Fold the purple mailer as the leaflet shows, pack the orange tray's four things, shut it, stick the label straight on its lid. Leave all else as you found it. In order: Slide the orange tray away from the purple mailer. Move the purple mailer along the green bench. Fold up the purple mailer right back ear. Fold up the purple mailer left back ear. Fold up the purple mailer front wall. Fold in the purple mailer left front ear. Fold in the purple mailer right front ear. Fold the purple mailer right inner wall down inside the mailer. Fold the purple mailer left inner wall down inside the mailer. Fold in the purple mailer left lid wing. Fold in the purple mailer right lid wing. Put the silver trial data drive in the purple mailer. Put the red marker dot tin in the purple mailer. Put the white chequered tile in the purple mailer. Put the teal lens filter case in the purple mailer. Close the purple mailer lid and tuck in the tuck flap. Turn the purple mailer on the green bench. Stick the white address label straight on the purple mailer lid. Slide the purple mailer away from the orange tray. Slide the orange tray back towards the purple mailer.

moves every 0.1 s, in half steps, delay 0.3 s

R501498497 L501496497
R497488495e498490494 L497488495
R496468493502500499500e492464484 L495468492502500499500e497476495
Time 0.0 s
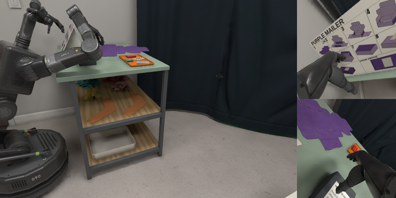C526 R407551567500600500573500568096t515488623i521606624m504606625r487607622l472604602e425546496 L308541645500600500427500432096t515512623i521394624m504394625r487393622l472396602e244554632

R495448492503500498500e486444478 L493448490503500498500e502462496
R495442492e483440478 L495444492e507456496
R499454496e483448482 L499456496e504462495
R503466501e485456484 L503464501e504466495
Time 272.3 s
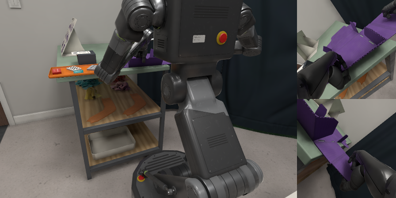C526 R551579573484588544437457565029t516517607i516577607m506543574r490540566l478539559e649538512 L493572532498600506529506405000t518460605i519443606m507456564r490459557l478459552e454563455

R487458492498482497500
R482452490496478498500
R475448490496474498500
R463442488493466500500t501500500 L499508498497500499500
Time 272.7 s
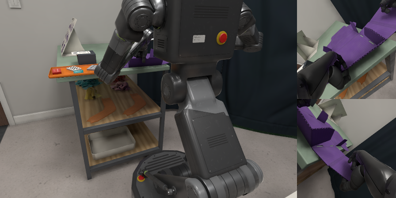C526 R550571572483589541431459560029t516517607i516577607m506543574r490540566l478539559e650534514 L493572532498600506529506405000t518460605i519443606m506455563r490458556l478458551e454563455

R456440484487460502500
R446438483486456504500
R435440481484454505500
R425448477482452505500
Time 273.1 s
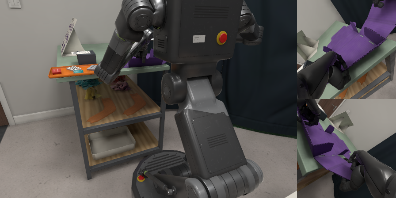C526 R544561569475591533420462545029t516516607i516577607m506543574r490540566l478539559e650525519 L493572532498600506529506405000t518460605i519443606m506455563r490458556l478458551e454563455

R418456473482452505500t499500500
R416468471489468505500e433498544
R419478474497486502500
R443488482
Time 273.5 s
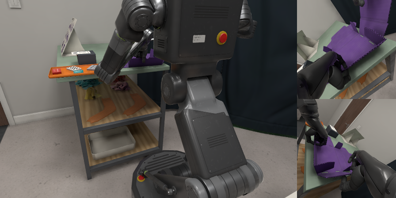C526 R527548563464593509409463517029t517516607i516577607m506543574r490540566l478539559e640518531 L493572532498600506529506405000t518460605i519443606m506455563r490458556l478458551e454563455

R477496491t500502499
R533506510501506502500 L499508496
R581518521503512501500
R599534523508526497500 L499504496
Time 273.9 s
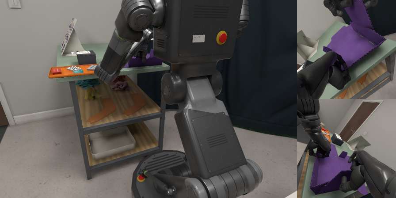C526 R516545560463593505408463512031t515515607i516577607m506544575r490540566l478539559e631518536 L493572533499600506529506405000t518460605i519443606m506455563r490458556l478458551e454563455

R591542519514542496500 L499498496
R568530498512538497500t501500500 L499496496t501491495i502508497
R545506470 Lt500500499i500500499
R532490455 L499498498t500501499i500499499
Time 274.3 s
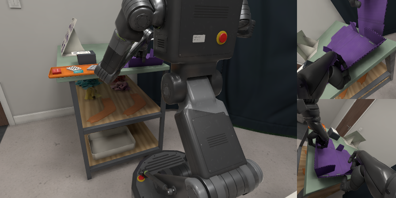C526 R532550564465593514410463523028t516517606i516577607m506543574r490540566l478539559e642517530 L493572532498600506529506405000t518460605i519443606m506455563r490458556l478458551e454563455

R528486451 Lt500501499i500498499
R525468457498496494500t499494506i499505506 L499486498t500502500i499497500
R521434470496484486500t499490513i499511515 L499464498t500502500i499497500
R483434485492474481500t499487516i499515517 L497446499t499510501i498491501m500502504r500501504l501502502
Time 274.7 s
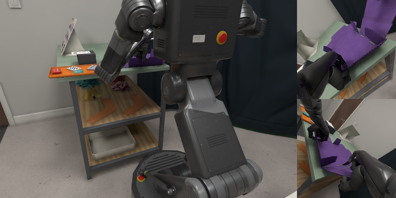C526 R542552559468592522414462533028t516517607i516577607m506543574r490540566l478539559e652516521 L493571532498600505529505404000t518462606i519443606m506455563r490458556l478458551e454563456

R425468499491470479500t500488511 L497440499t498514501i498489502m500501506l501503503
R381502509491470479500 L482446517501514502500i499490501m500500506r500503504l500502505
R370514514492472481500t501497501 L455450544502536503500t499507501i499495501m500500506r500501505l500501504
R373524514494474480500t500498501 L435450562503552505500t500502500m500500505
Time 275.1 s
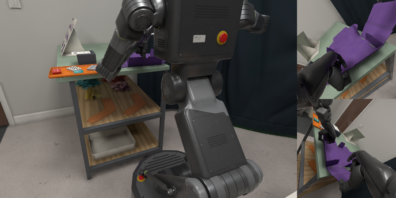C526 R542542553475595516407472523048t515505621i514592624m506543574r490540566l478539559e654510521 L493563532499600505529505405008t518469606i518436606m507456565r490459558l479459552e454561459

R381538516494474480500 L429448566505558504500m500501504r500499503l501500502
R394556517494472480500t499499500 L429448566507560503500r500500502
R411576520493472483500 L430452568507560503500r500500502l500500502
R433596518496478486500e400526504 L429468571508558504500
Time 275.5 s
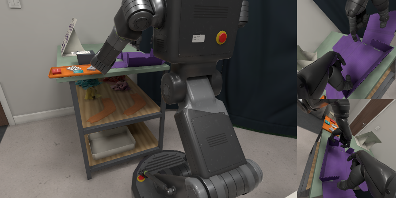C526 R515546556488599506401487504054t516500624i515594626m506543574r490540566l478539559e624515539 L484553542497600507502507400020t516478607i517429608m506456572r490460564l478461557e447554464

R458612513497488492500 L427492574508558504500l500500502
R481596508 L430516572508556504500
R497562502 L437528568508554504500
R503532501 L445538562507552503500
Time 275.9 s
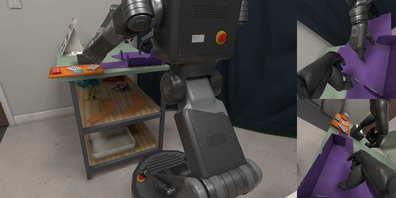C526 R498564560500600500401500486054t515499624i515594626m506543574r490540566l478539559e597519544 L468545557498599511459510409020t517478607i517429608m506457574r491460566l479461559e439542468

R503520501 L460544548507546503500
R502520499 L472550538505540504500
R503526498i500501499 L478548529503534505500
R506526498501500497500 L489526517502520503500
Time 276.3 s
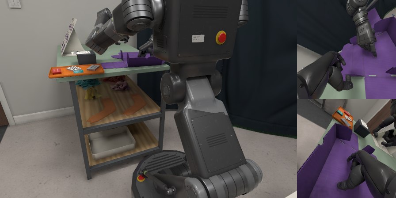C526 R496576561499600499401499485055t515499624i515593626m506543574r490540566l478539559e593526542 L455552572502599515427512432020t517478607i517429608m506457574r490460566l479461560e441533476

Rt500503501i501503499 L496508505
hold
Rt499504501i500503500
R506526498i500504500 L499504503
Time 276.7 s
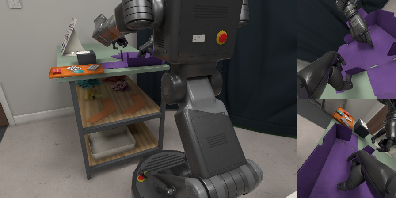C526 R496576561499600500401499485056t515497624i515593625m506543574r490540566l478539559e593526542 L452560576503598517415512449020t517478607i517429608m506457574r490460566l479461560e447524486

Rt499504501 L500520507
Rt499505501 L502536513500502500500
L501544516
Ri500504499 L503536515500502500500t501496500i501504500
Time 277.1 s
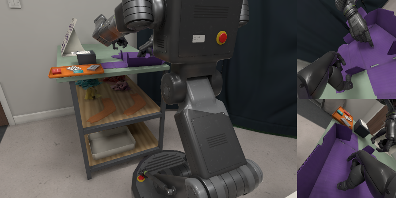C526 R496576561499600500401499485056t516498624i515593625m506543574r490540566l478539559e592526542 L452561577503598517415511448020t517478607i517429608m506457574r490460566l479461560e447524486

Rt498505500i500505499 L500518507t501495500i501505500
Rt498506500 Li501505500
L497508499t500497500i500505500
L498508501500500500500i500505500
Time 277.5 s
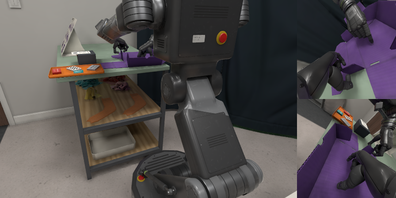C526 R496576561499600500401500485056t516498625i515594625m506543574r490540566l478539559e592526542 L453568580503598517414512450017t517476607i517431608m507457572r490460566l479461560e452522490

L500508500t500498500i500505500
Rt499507501i501501500 Lt500497500i500505500
Lt500496500i500505500
Lt500496500i500505500
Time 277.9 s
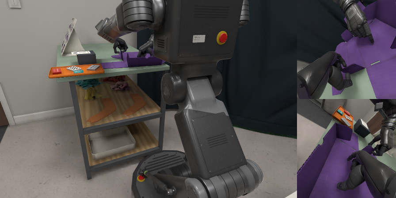C526 R496576561500600500401500485057t515498624i515596625m506543574r490540566l478539559e592526542 L452568580503598518414512450010t517472607i518437608m507457571r490460566l479461560e452521490

Ri500500501 Lt501496500i501505500
Rt498508501 Lt501497500i501505500
Ri500499501 Lt500497500i501505500
Ri500501500 Lt499497499
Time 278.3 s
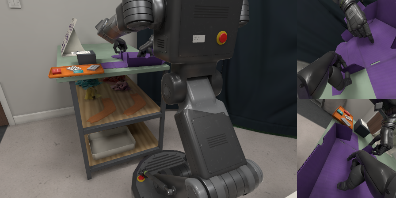C526 R496576561500600500401500486057t515498624i515596625m506543574r490540566l478539559e592526542 L452568580503598518414512450003t517468607i518443608m507457571r490460566l479461560e452521490

Rt499508501i500496501r500500499 Lt500496499i500500499
Rt500513501i500490501m500500497r500500497l501500498 L498506497t500496500
Rt501519501i501484501 L500502493504500502500
Rt501522501i501481501m500500497r500500497l501500497 L504498488508500502500t500499500
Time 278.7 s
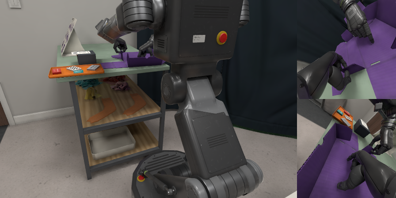C526 R496576561500600500401500485056t515498624i515596626m506543574r490540566l478539559e592526542 L453568580503598518414512450000t517464606i519446609m507457571r490460566l479461560e452521490

Rt500522501i501482501m500500497r500500497 L505494482513500501500t501496497i501506497r500500499l500500499
Rt500519501i501485501m500500497r500500497l501500498 L508490476516500502500t502489492i502512492m500499498r500500497l500500497
Rt500514501i501489501m500500497r500500497l500500498 L510488472518500502500t503483488i504518488m500500497l501500497
Rt500511500i501493500m500500497r500500497l500500498 L514488470520500501500t503483488m500500497r500500497
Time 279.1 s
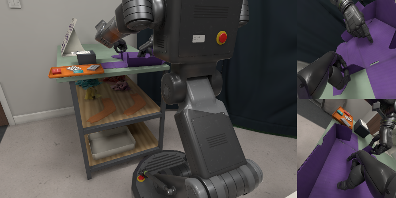C526 R496576561499600500401499485053t516500625i515592626m506543571r490540563l479539557e592526542 L453567579502597522414513450000t517461607i519445608m507457573r490460566l479461560e449527486

Rt500508500i500495500m500500497l500500498 L514490467522500500500t503482488m500500497r500500497l501499497
Rt500506500i499497500m500500497r500501497l500501498 L516492463523500502500i504518487m500500497
Rt500504500i499497500 L516496463523500502500t504482487m500500497r500500497
Rt500502500i499499500m500501499r499502499 L516502463523500502500m500500497r499500497l500500498
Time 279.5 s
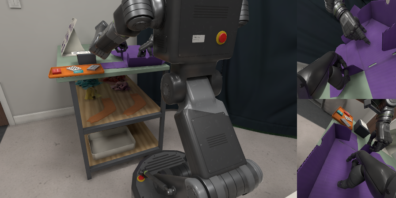C526 R495576561499600500401499485049t516502625i516590626m506543567r490540559l479539554e592526542 L455565574501593536414519453000t516461606i519447608m507457570r491460563l479461557e444538476

Rt500501501i499500500m500501501r499501501l500501501 L516508463520500501500
Rt500500501i499501500m500500503r500500503l500500502 L516512463520500501500t506482487m500500497r500499498l500500498
Rm500500504r500499504l500500503 L515518464521502503500
Rt500499500i499502500m500500504l501499503 L516522466521502503500m500499498r500499498l500499498
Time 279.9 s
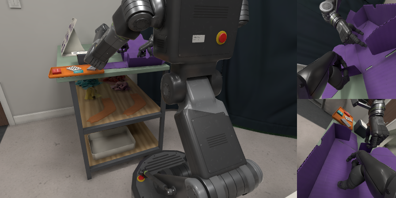C526 R495576560499600500401499485050t515502624i516590626m506544565r490542557l479540552e592526542 L458564567499586552414525456000t515461606i519447608m507456567r490460559l479460554e441548463

Rm500500503r500500503 L517528467520502501500
Ri499503499m500500503r500500502l501499502 L516530473519502500500
Rr500500502 L515532478516502499500t510480486i504516487r499498499l500499500
Rt500498500m500500502 L511534483512502500500
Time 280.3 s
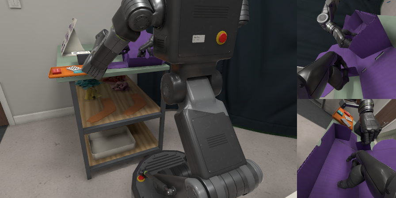C526 R495576560499600500401499485050t515502625i516590626m506544569r490541561l479540556e592526542 L460565561497575566413530461000t513461607i519448609m507455563r490459557l479460552e441556451

Rr500500501l500500501 L509534492
R509520503 L504532499
R509498503r500500501l500500501 L504528502t512480485i504514488m500501501
R508468502498504501500m500500501 Lt509481487i504515487
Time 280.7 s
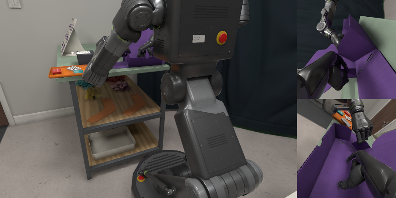C526 R495576560500600501401500485050t514502625i516591625m506544572r490541564l479539557e592526542 L462568557497566575412534467000t511462607i519449608m507454562r490458556l478458551e444562442

R507426496499510503500t501498499i500501500m500500502r500500502l500500502e525462512
R510408489499520503500
R510422486499542503500l500500501
R508446483501562502500t500499500
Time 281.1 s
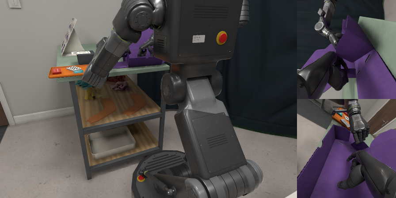C526 R497572560500600500401500487053t515501625i515593625m506544573r490541565l479539558e593525542 L462569557496565576412534467000t510462607i519449608m507453562r490457556l478458551e444563441

R504460473501570502500
R503468465499572503500r500499500
R501474458499572503500
R500476457501572504500
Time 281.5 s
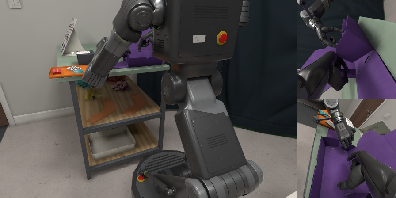C526 R499556556499600502402498521054t515499624i515594625m506544574r490541566l478539560e600517544 L462569556496566575412534467000t510462607i519449608m507453562r490457556l478458551e444563441

R498478456501572504500
R499482462499564503500
R500490478500538500500
hold
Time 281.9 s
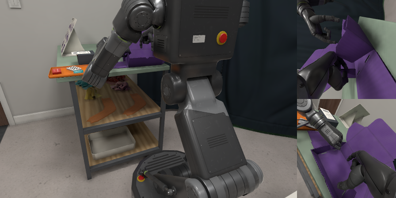C526 R499550547497600504426495567055t515499624i515594625m506544574r490540566l478539560e597515545 L462569556496566575412534467000t510462607i519449608m507453562r490457556l478458551e444563441

R501502504499502498500
hold
hold
hold
